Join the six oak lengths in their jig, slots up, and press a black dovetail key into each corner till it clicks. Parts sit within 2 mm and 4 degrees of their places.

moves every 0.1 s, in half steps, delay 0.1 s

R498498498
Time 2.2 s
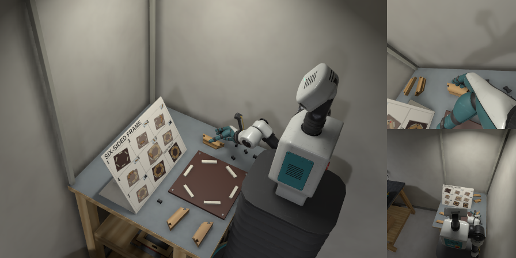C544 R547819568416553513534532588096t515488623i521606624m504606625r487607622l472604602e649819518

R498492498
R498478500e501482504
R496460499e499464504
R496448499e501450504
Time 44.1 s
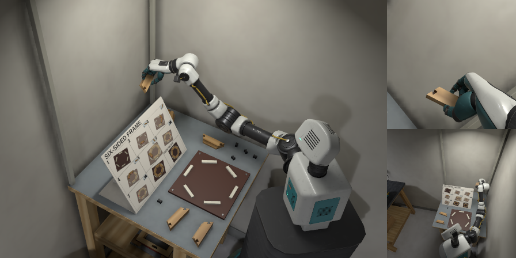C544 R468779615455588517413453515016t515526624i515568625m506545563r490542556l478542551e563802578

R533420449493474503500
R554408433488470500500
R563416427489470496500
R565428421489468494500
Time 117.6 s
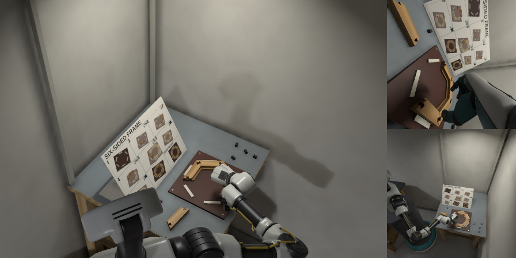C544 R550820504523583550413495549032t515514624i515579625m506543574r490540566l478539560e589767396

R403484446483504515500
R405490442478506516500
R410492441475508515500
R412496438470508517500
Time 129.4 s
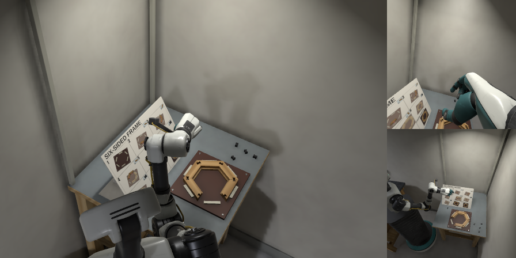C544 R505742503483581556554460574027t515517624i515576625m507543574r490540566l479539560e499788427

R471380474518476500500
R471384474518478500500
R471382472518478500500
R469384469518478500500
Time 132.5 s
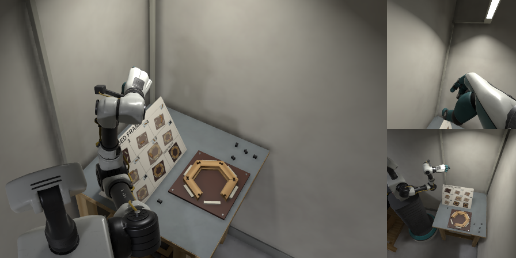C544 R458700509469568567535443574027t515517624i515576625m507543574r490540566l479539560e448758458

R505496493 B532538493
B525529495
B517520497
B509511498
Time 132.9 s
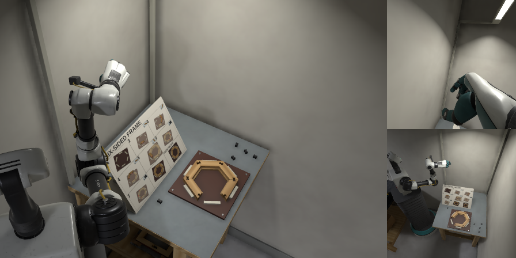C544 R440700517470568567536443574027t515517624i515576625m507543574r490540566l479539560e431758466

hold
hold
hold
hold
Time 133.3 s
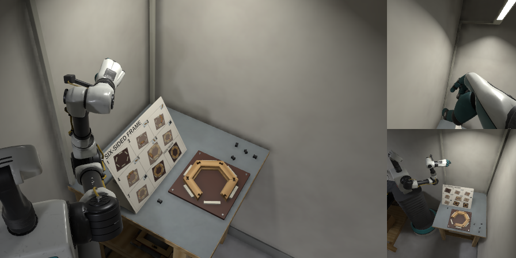C544 R439700517470567568537443573027t515517624i515576625m507543574r490540566l479539560e428758468

hold
hold
hold
hold
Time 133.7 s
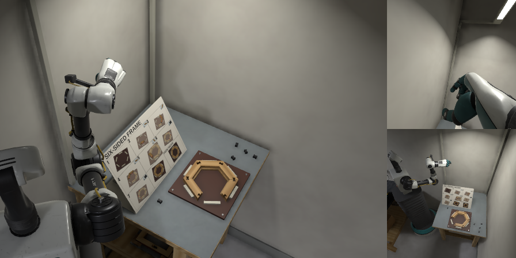C544 R439700518470568567536443573027t515517624i515576625m507543574r490540566l479539560e427758467

hold
hold
R496498497500500498500
R494510499502496492500
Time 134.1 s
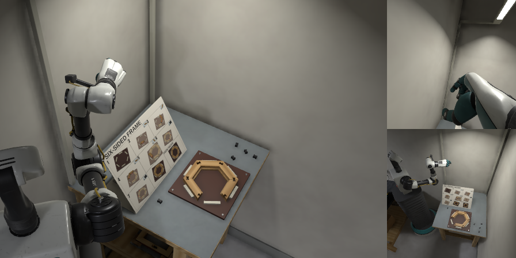C544 R439700517470567568537443573027t515517624i515576625m507543574r490540566l479539560e428758467

R494524501501494484500
R496538501504490472500
R497550504503486466500
R499554506503482462500
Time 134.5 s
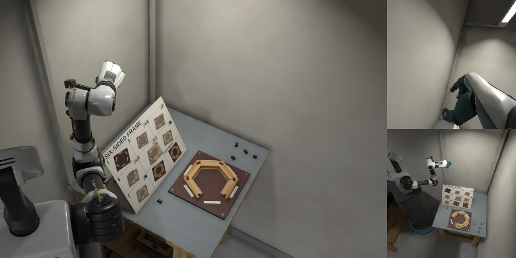C544 R439705518475570567528439574027t515517624i515576625m507543574r490540566l479539560e428762466

R499556506503482462500
R501556506504482460500
R501556506503482462500
R500554508503482462500
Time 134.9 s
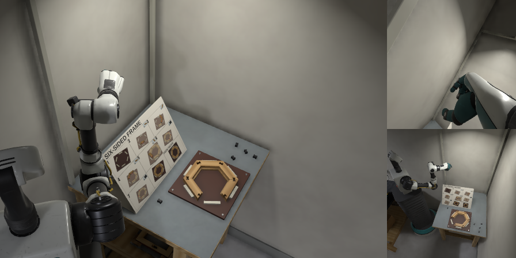C544 R439716520485574566503433575027t515517624i515576625m507543574r490540566l479539560e434773461

R500554508502482462500
R502552511500482461500
R504550511500482461500
R503548515498484461500
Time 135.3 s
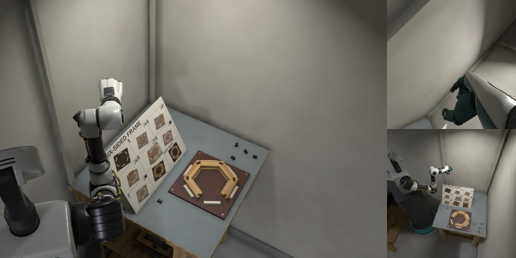C544 R441727522497575566477435573027t515517624i515576625m507543574r490540566l479539560e443782457

R503544515495484462500
R502542519494486460500
R504538521494486460500
R506536524491486462500
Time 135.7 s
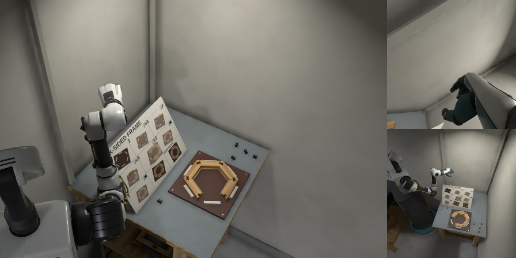C544 R442737526510576564454447571027t515517624i515576625m507543574r490540566l479539560e449786454

R507534524489486461500
R509534524487486463500
R509534524487486463500
R511534525487486463500
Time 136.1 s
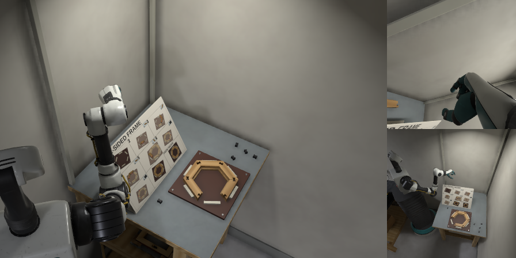C544 R444743530522576561438463569027t515517624i515576625m507543574r490540566l479539560e451785455

R511534525487484463500
R514534523487484465500
R516536522485484464500
R518536520485484464500
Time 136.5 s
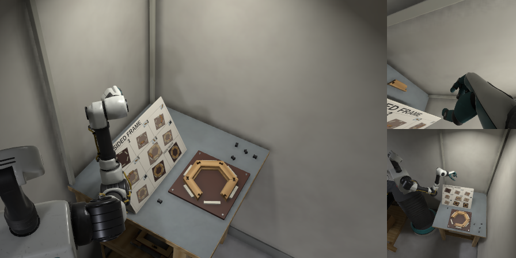C544 R448752536536574556423490563027t515517624i515576625m507543574r490540566l479539560e451783457

R521538518483482464500
R519548516484482466500
R518558514484482468500
R513562509488486477500
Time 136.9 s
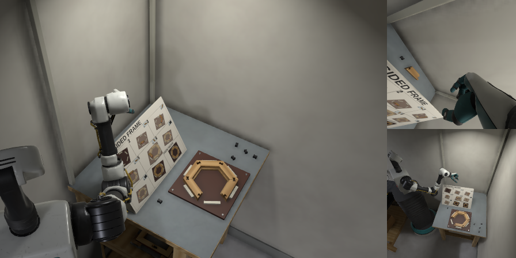C544 R452760540547571553417515554027t515517624i515576625m507543574r490540566l479539560e452782458

R507554504494492487500
R500534498
R499510496500498498500
hold
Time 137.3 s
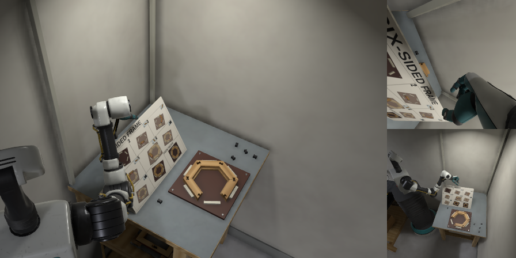C544 R455771542552568552416527547027t515517624i515576625m507543574r490540566l479539560e454786455

R498494498500500500500
hold
R502508498
R513528496
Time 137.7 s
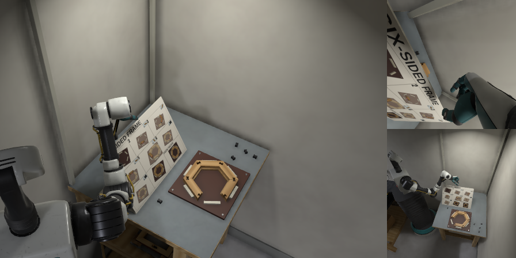C544 R455771542551568552416528547027t515517624i515576625m507543574r490540566l479539560e454786455

R520544494
R520546490
R515536489
R508524491
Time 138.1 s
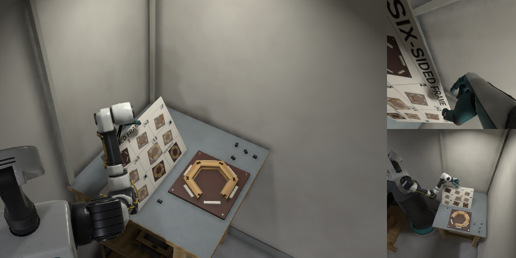C544 R458778541551568552416528547027t515517624i515576625m507543574r490540566l479539560e459789451

R503512495
hold
hold
hold
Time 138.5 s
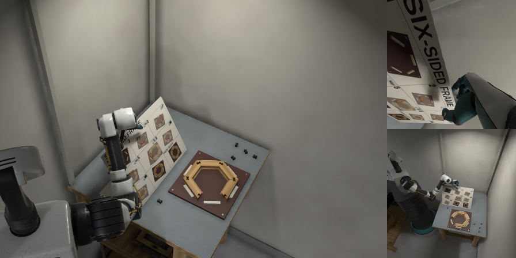C544 R459782540552568552416528547027t515517624i515576625m507543574r490540566l479539560e461792448

hold
hold
R498494498
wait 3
Rt500505500i500495500
hold
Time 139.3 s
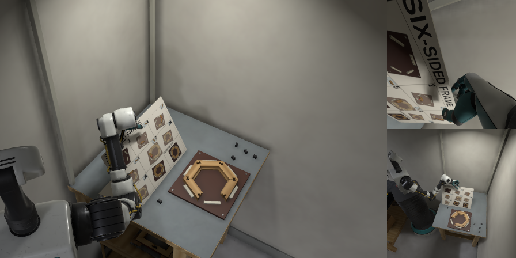C544 R459782540551568552416528547027t515517624i515576625m507543574r490540566l479539560e461791448

Ri500495500
Rt500504500i500495500
Rt500504500i500495500
Rt500504500i500495500
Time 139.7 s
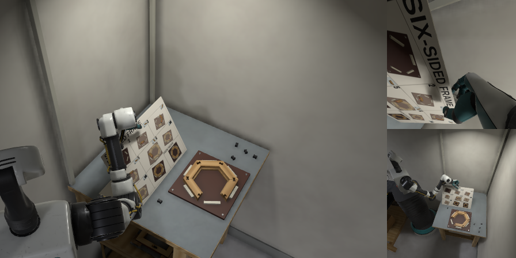C544 R459782540551568552416528547020t515522624i515571625m507543574r490540566l479539560e461791448

Rt500504500i500495500
Rt500504500i500495500
Rt500504500i501495500
Rt500504500i501494500
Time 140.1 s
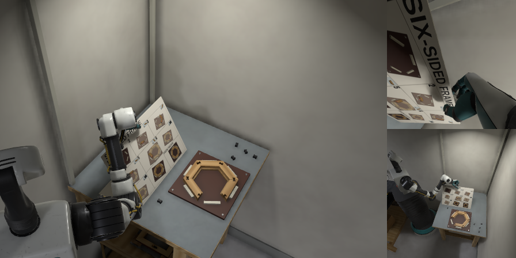C544 R459782540551568552416528547013t515526624i515566626m507543574r490540566l479539560e461791448

Rt500504500i501495500
Rt500504500i500495500
Rt500504500i500495500
Rt500505500i501495500
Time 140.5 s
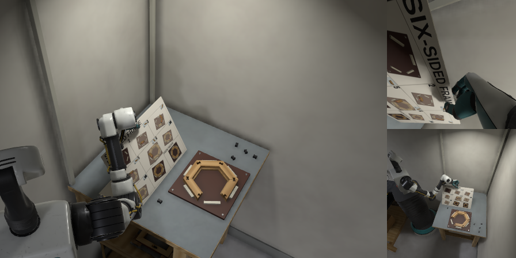C544 R459782540551568552416528547004t515532624i516558626m507543574r490540566l479539560e461791448

Rt500505500i501494500
Rt500505500
Rt500505500
Rt500501499i500497499
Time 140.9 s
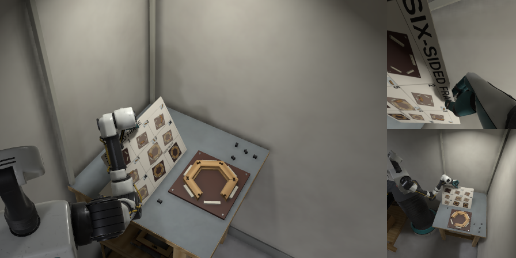C544 R459782540551568552416528547000t515537624i517554626m507543574r490540566l479539560e461791448

R501496496t501512496i502486495m500500499r500500499l500500499
R512490490t503523490i505475488m500500497r500500497l500500497
R526480483500498500500t504530486i507469483
R544472472i506470483m500500497r500500497l501500497
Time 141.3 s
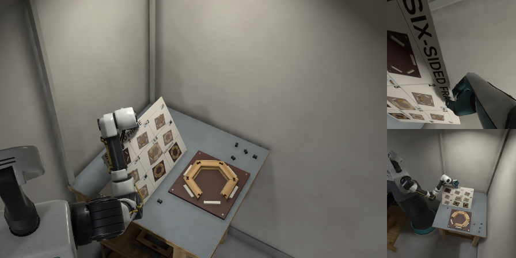C544 R460781540551568552416528547000t515539624i517551625m507543572r490540564l479539558e462791448

R558466465t504530485m500500497r500500497l501501497
R569456459i506470484m500500497
R574446458m500500497r500500497l500500498
R559428469m500500497r500500497l500500498
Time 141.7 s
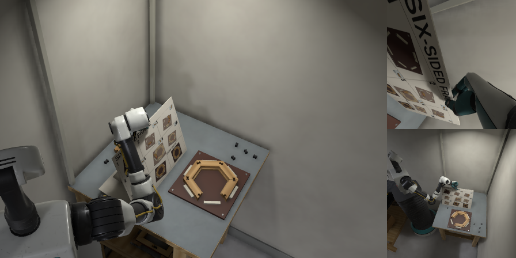C544 R472775533551568553416527546000t516539624i517551625m507543568r490540561l479540555e480789446

R541416488500498500500
R529428528500494500500m500500497r500501498l500501498
R530452563500490500500
R533478588500486500500
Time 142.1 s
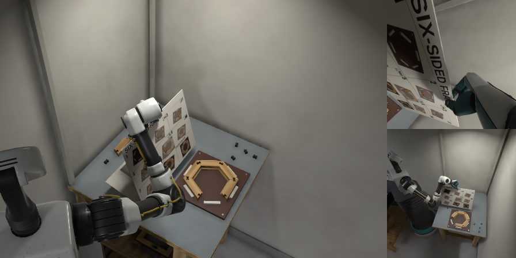C544 R480763532550568554415527545000t516539624i517550625m507543566r490540558l479540553e497778448

R538490595500484500500m500501498r499501499l500501499
R540494596500482500500
R540494596502482498500
R539494593502484498500t502530485m500501500r500501499
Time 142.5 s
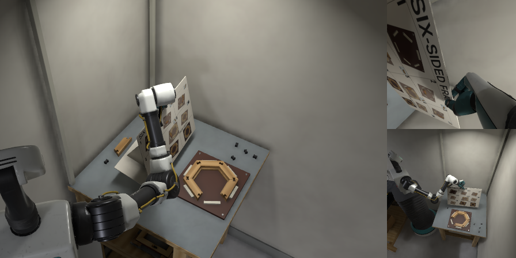C544 R489761553543569558410527534000t517539624i517550625m507544563r490542557l478542551e492770457

R537496591502484498500
R534508584502486498500
R526526573502488498500
R502552551502490498500
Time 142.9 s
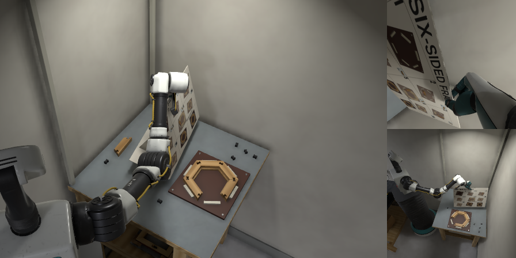C544 R496762571537569562407527525000t516539624i517550625m507545563r490542556l478542551e484757468

R474566527
R440566515
R420554515
R416538514
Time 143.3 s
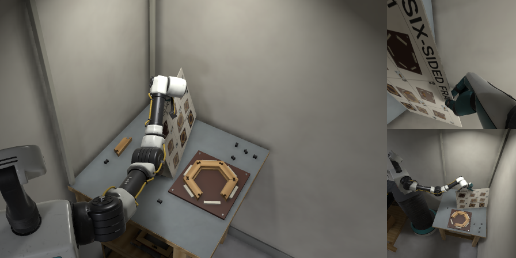C544 R490775577535568564406527522000t516539624i517550625m507545563r490542556l478542551e478756470

R426528512
R447522508
R463514503
R482506500
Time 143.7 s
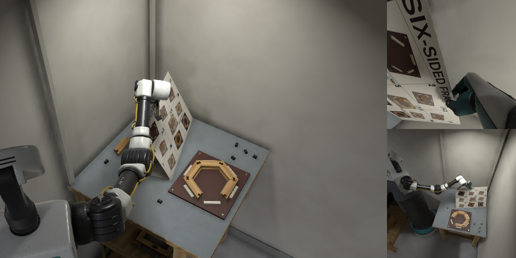C544 R477781581536568564407528523000t515539624i517550625m507545563r490542556l478542551e469759471

hold
hold
hold
Rt502517493i503483492
Rt500502500i500498500
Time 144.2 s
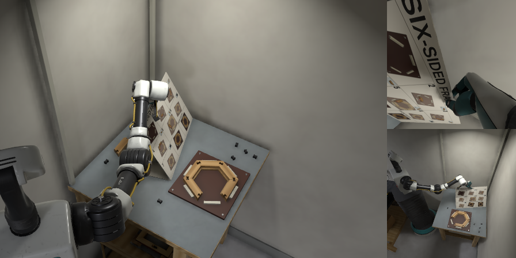C544 R476782581536568564407528523000t515539624i517550625m507545563r490542556l478542551e468759471

R499498496t500498500i500502500
Rt500496500i500503500
Rt500491500i498513501m500499502r500499502l500499501
Rt501478499i498526498m500499506r500499504l500499503
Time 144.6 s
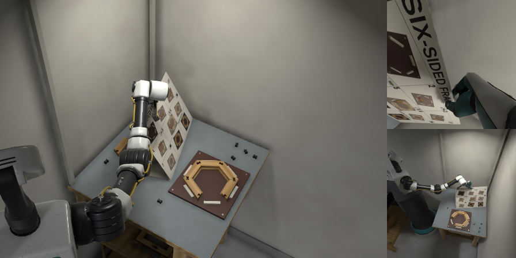C544 R476782581535568564407527523000t514536624i517552626m507545563r490542556l478542551e468759471

Rt501479500i498531497l500499503
Rt500488500i499520497r500499506l501498506
Rt500498500i500504499m500500506r500499505l500500503
Ri500496501r500499505l500500503
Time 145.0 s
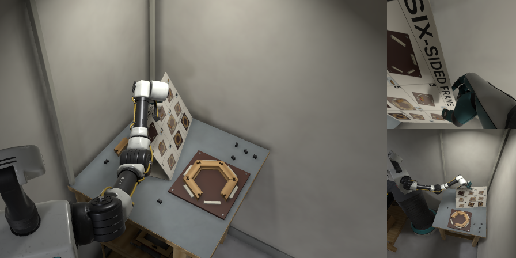C544 R476782581535568564407527523032t515516624i515582624m507544569r490541562l479539556e468759471

Rr500500502l500500502
Rr500500502
R492484498
R484462501l501500501
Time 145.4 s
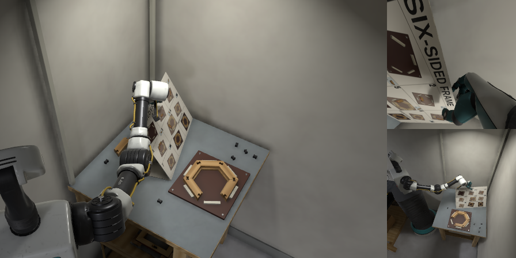C544 R476782581535568564407527523028t515517624i515577625m507544574r490540565l478539559e468759471

R475440501
R471430502
R468440498
R465464489503502496500
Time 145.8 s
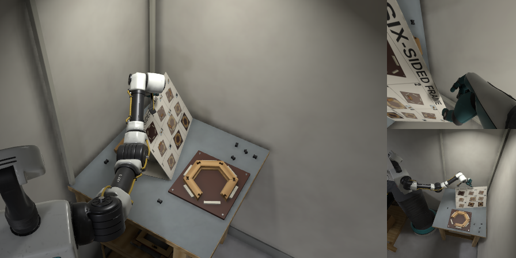C544 R472772582535568564406527522028t515517624i515577625m507544574r490540566l479539559e465755473

R457486479507504495500
R441502468511504494500
R427506457516506493500
R419512445520506494500
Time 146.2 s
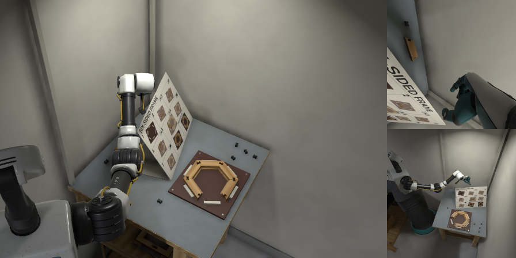C544 R463770578539564567408529526028t515517624i515577625m507544574r490540566l479539559e461760472

R415518436523506496500
R416524428524504501500
R420530421526504503500
R428536412525504507500
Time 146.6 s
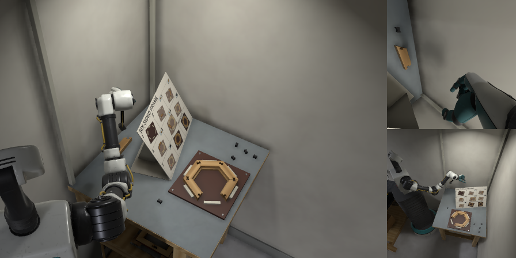C544 R449773568542554573409527533028t515517624i515577625m507544574r490540566l479539559e452779461

R437546408524502511500
R447556410520498514500
R461570419515494515500
R476584434509488518500
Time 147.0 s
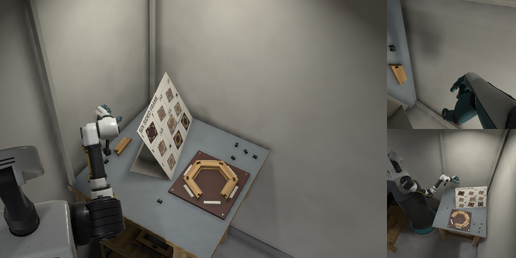C544 R436781552540544580408515537028t515517624i515577625m507544574r490540566l479539559e444796441

R496594458505490517500
R513600488502498513500
R519596516498510508500
R511578537493522503500
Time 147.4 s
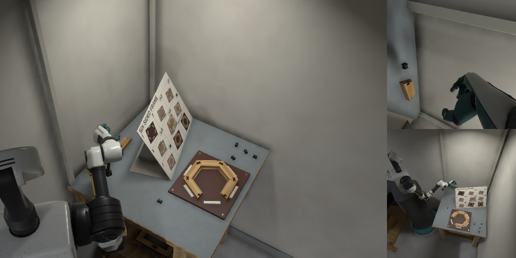C544 R435801544531545584406503534028t515517624i515577625m507544574r490540566l479539559e450805425

R502562541494528499500
R498556532499528494500
R499564524504520491500
R501574525504512491500
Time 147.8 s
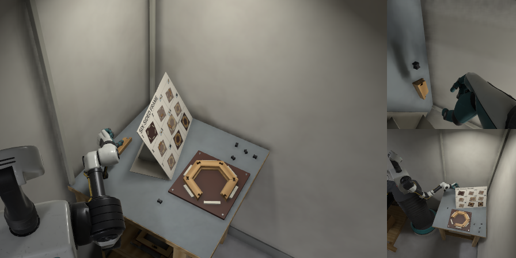C544 R437813550544547577412505547028t515517624i515577625m507544574r490540566l479539559e446804427

R506572534497504495500
R514550544489500506500
R518524551483498515500
R517506546480494518500
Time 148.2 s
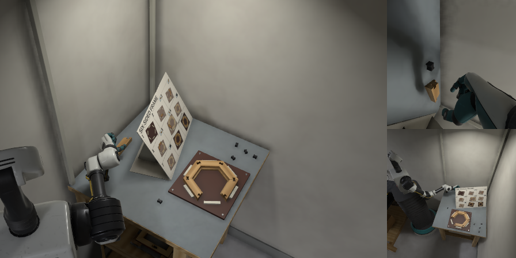C544 R438827557549547574415508551028t515517624i515577625m507544574r490540566l479539559e445801432

R511498539480492518500
R502496533482488519500
R497502526486490518500
R497514516491492513500
